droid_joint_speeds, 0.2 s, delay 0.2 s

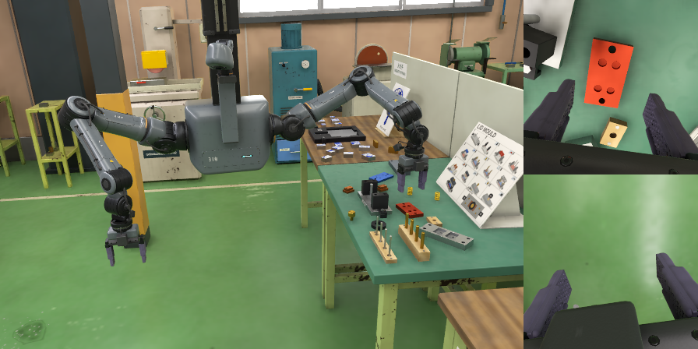R joints -36 127 8 124 -46 7 142, 363 -393 782, 0 0 -100, 0 -100 0, 94. L joints 11 121 -30 98 -68 27 98, 306 644 918, 0 0 -100, -8 100 0, 74. Torso joints 268. Base. Camera 1717 -99 1574, -92 12 -36, 15 99 -4

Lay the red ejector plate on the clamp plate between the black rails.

[0.01, 0.00, -0.01, 0.00, 0.00, 0.00, -0.01, 0.00, -0.04, -0.15, -0.05, 0.01, 0.09, -0.16, 0.05, 0.21, 0.000, 0.000, 0.002, 0.00]
